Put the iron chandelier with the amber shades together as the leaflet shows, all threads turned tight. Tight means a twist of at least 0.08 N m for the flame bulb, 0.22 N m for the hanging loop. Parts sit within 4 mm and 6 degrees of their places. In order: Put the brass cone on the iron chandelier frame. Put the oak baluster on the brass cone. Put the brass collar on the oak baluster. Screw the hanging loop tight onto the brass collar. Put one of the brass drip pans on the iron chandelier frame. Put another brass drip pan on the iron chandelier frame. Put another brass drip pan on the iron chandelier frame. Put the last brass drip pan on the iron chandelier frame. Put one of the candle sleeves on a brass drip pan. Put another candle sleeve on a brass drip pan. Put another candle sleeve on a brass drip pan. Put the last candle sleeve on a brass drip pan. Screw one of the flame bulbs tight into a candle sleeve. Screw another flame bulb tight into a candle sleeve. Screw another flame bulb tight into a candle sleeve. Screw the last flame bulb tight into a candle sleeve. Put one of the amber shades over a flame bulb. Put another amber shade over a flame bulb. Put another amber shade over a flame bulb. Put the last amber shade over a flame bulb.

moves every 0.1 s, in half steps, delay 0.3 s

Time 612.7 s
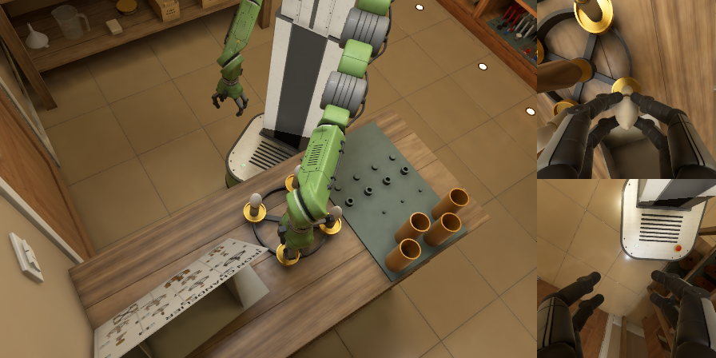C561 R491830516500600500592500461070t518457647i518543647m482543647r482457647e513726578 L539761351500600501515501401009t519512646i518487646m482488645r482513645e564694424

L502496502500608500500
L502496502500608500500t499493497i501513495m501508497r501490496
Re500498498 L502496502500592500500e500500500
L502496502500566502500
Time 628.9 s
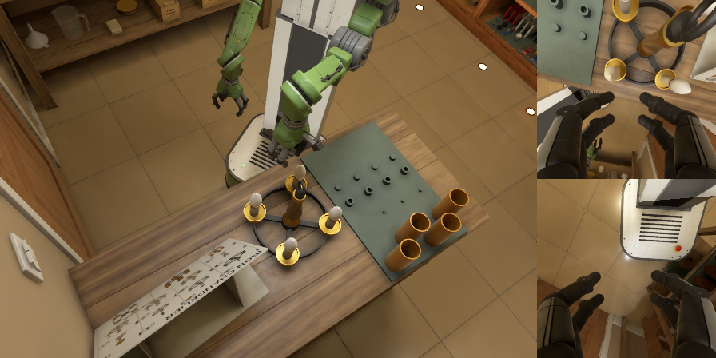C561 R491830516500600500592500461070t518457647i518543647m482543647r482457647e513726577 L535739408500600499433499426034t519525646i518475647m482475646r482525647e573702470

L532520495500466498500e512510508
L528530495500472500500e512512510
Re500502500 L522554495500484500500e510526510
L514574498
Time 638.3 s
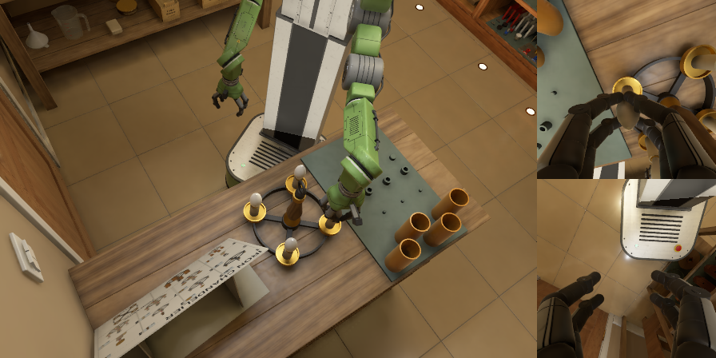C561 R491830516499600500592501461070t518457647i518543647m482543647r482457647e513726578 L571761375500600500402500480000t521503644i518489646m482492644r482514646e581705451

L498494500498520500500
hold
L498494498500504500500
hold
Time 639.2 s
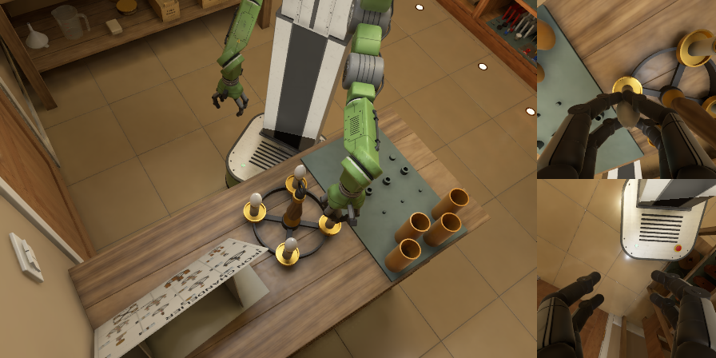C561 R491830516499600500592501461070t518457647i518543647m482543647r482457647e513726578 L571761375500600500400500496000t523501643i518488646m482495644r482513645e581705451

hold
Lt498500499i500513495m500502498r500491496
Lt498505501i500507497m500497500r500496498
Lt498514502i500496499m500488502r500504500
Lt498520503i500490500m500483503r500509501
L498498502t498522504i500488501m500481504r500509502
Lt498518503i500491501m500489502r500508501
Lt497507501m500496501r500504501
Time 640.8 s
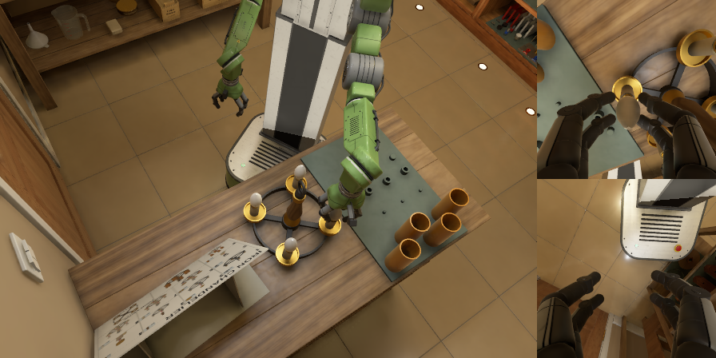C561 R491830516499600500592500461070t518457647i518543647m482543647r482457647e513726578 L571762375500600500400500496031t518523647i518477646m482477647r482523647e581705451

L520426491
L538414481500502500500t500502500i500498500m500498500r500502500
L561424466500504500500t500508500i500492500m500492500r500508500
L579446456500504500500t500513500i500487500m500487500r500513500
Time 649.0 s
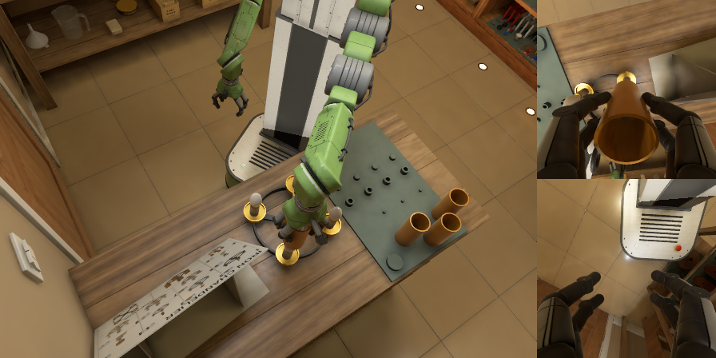C561 R491830516499600500592500461070t518457647i518543647m482543647r482457647e513726578 L539734351500600500406500466041t519528646i518471646m482472646r482528646e564680424

L502578504
L500568502
L500550502
L500526502
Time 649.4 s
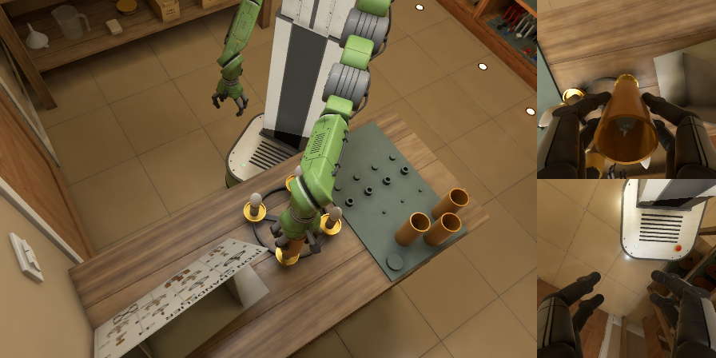C561 R491830516499600500592500461070t518457647i518543647m482543647r482457647e513726578 L539748351500600499406500466040t518528646i518471646m482471646r482528646e564688425

hold
L500496502
hold
hold
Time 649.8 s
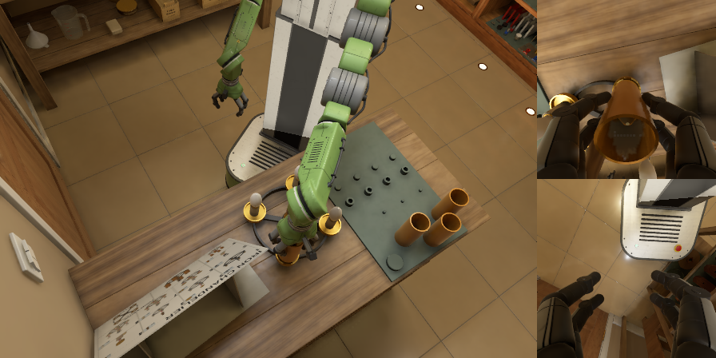C561 R491830516499600500592500461070t518457647i518543647m482543647r482457647e513726578 L539760351500600499406500466040t518528646i518471646m482471646r482528646e564692425

L500502502
L500506502
L500506502502500500500
L500506502
L500506502
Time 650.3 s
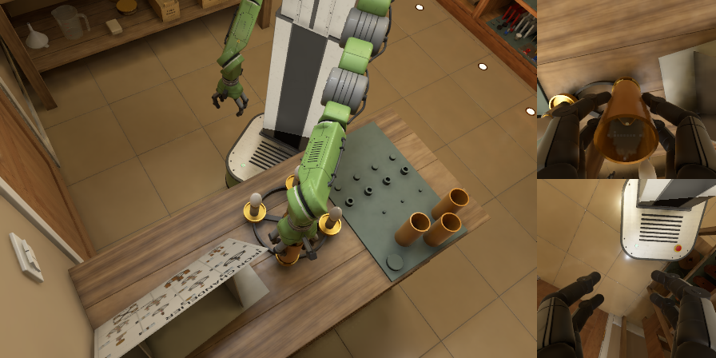C561 R491830516499600500592500461070t518457647i518543647m482543647r482457647e513726578 L539760351500600499406499466040t518528646i518471646m482471646r482528646e564693425

L500508504
L500506502
L502506502
hold
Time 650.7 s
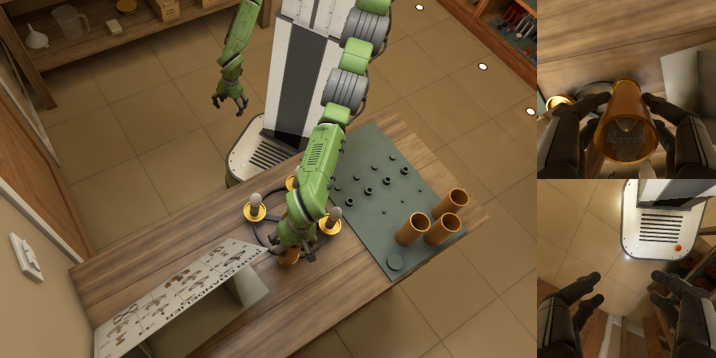C561 R491830516499600500592500461070t518457647i518543647m482543647r482457647e513726578 L538762351500600500406500466040t518528646i518471646m482471646r482528646e563692424

hold
hold
L500498504t500491498i501513497m501513497r501487497
Lt500497499i500504499m500504499r500496499
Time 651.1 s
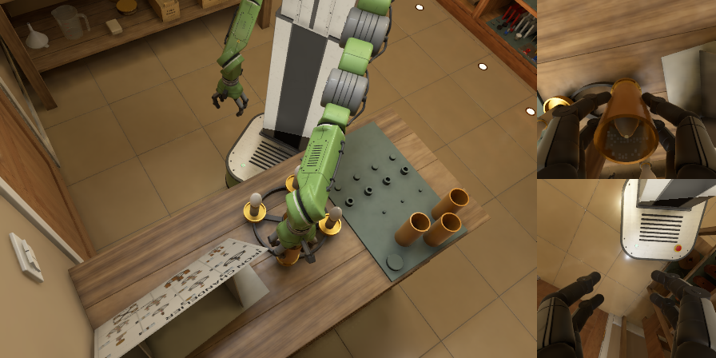C561 R491830516499600500592500461070t518457647i518543647m482543647r482457647e513726578 L538764351500600500406500466040t518528646i518471646m482471646r482528646e563692424

Lt500501500i500499500m500499500r500501500
Lt500501500i500499500m500499500r500501500
Lt500502500i500499500m500498500r500502500
Lt500502500i500498500m500498500r500502500
Lt500505500i500495500m500495500r500505500
Li500495500m500496500
Li500497500
Lm500499500
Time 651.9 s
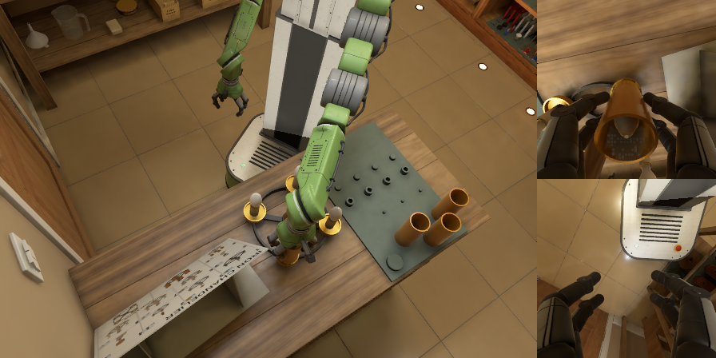C561 R491830516499600500592500461070t518457647i518543647m482543647r482457647e513726578 L538764351500600500406500466046t519531647i518469646m482469647r482531647e563692424

hold
hold
L500476502
L502450502
L506424504
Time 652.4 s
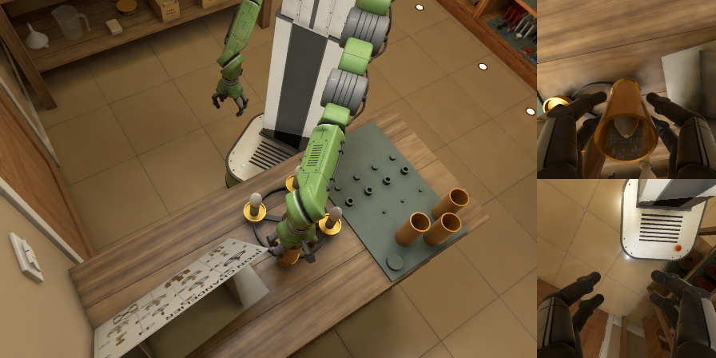C561 R491830516499600500592500461070t518457647i518543647m482543647r482457647e513726578 L538764351500600500406500466054t519535647i518465646m482465647r482535647e563692424

L516410508t500502500i500499500m500498500r500501500
L540412509500494500500
L568432514502486500500r500501500
L590456518502482500500
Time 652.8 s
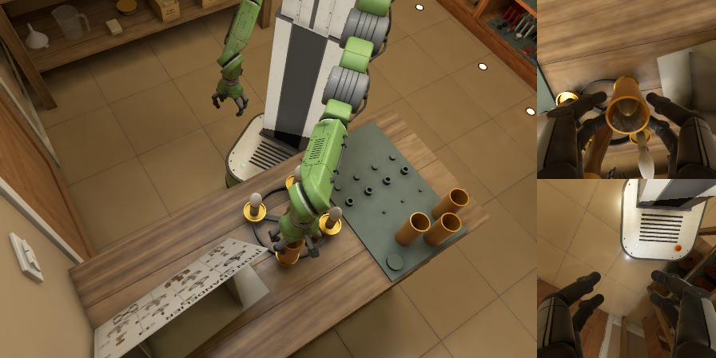C561 R491830516500600500592500461070t518457647i518543647m482543647r482457647e513726578 L539752351500600499406499466054t519535647i518465646m482465647r482535647e564691425

L601476519502480500500
L607490519502478498500
L607496519502476498500
L605500519502476498500
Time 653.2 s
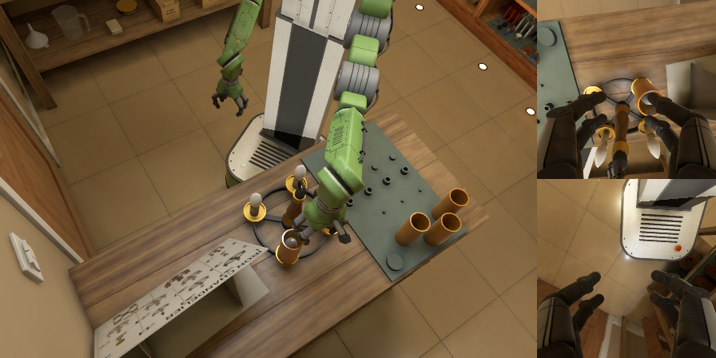C561 R491830516500600500592500461070t518457647i518543647m482543647r482457647e513726578 L554739354499600498410498457056t519537647i518464646m482463647r482536647e571690428

L606502517502476498500
L606502517502476500500
L607500519502478500500
L605500519502478498500
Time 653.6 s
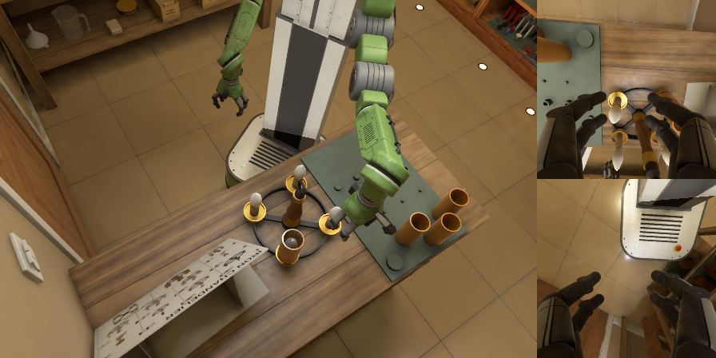C561 R491830516499600500592500461070t518457647i518543647m482543647r482457647e513726578 L577739358500600499419499442056t519537647i518464646m482463647r482536647e581693433

L605502519500478498500
L603506521500476498500
L601510523500478498500
L597522526500480500500
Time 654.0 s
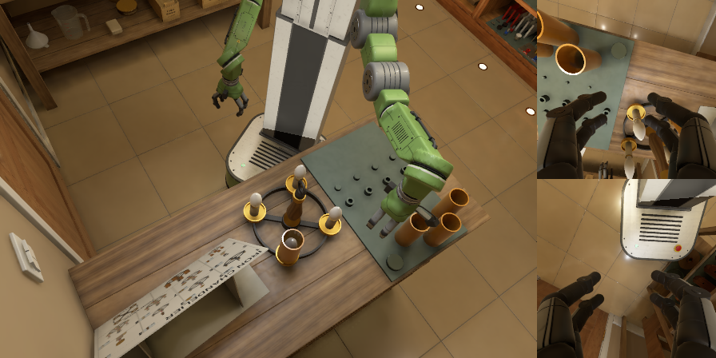C561 R491830516499600500592500461070t518457647i518543647m482543647r482457647e513726578 L600739362500600500430499429056t519537647i518464646m482463647r482536647e591695436

L587534526500480500500
L559540521
L528538513500496498500
L510524508
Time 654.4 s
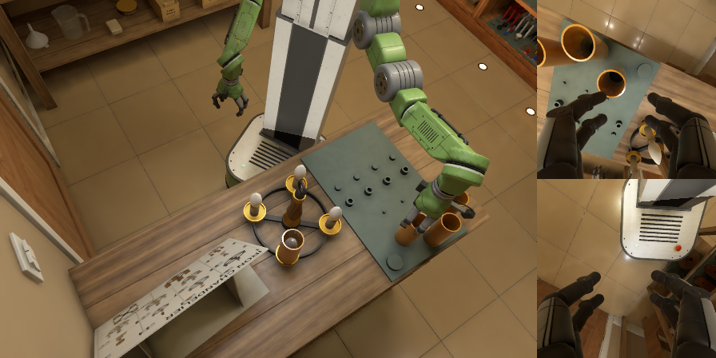C561 R491830516499600500592500461070t518457647i518543647m482543647r482457647e513726577 L621743367499600500443499418056t519537647i518464646m482463647r482536647e600697439

hold
L498498502
hold
L500502502
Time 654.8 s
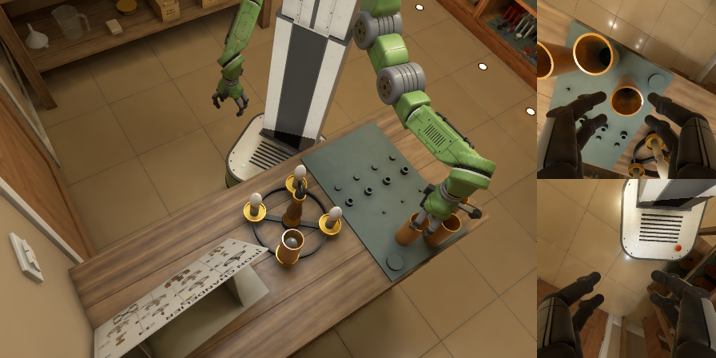C561 R492830516499600500592501461070t518457647i518543647m482543647r482457647e513726577 L628750369500600500446500416056t519537647i518464646m482463647r482536647e604701441

L500520502
L498540502
L498556502
L498564502500500500500
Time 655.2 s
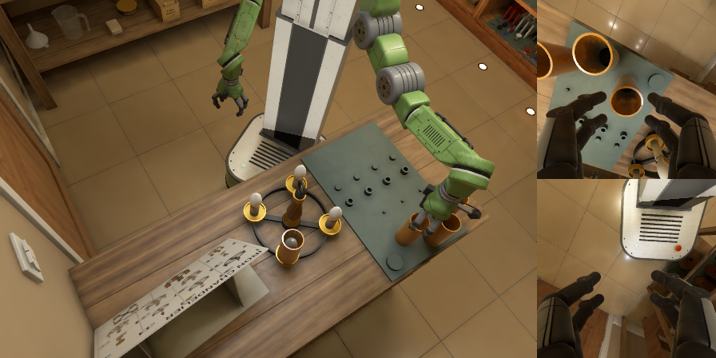C561 R491830516499600500592501461070t518457647i518543647m482543647r482457647e513726578 L628751368500600500446500416056t519537647i518464646m482463647r482536647e604701441

L500558502
L500546502t500497500i500503500m500503500r500497500
L498528504t500495500i500505500m500505500r500495500
L498510504t500495500m500505500r500495500
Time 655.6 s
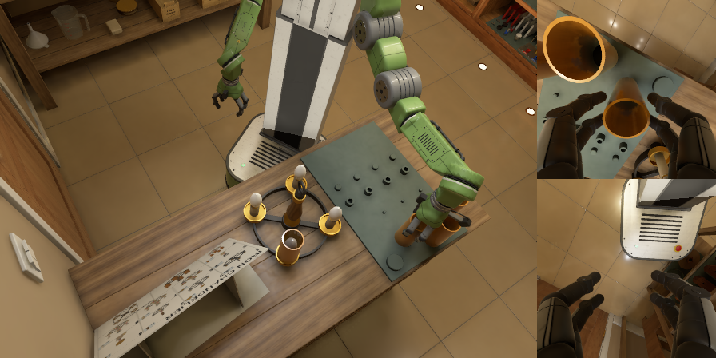C561 R491830516499600500592501461070t518457647i518543647m482543647r482457647e513726578 L627764369500600501446501416056t519537647i518464646m482463647r482536647e603705441

Lt500495500i500505500m500505500r500495500
Lt500495500i500505500m500505500r500495500
Lt500495500i500505500m500505500r500495500
Lt500499500i500499500m500505500r500499500
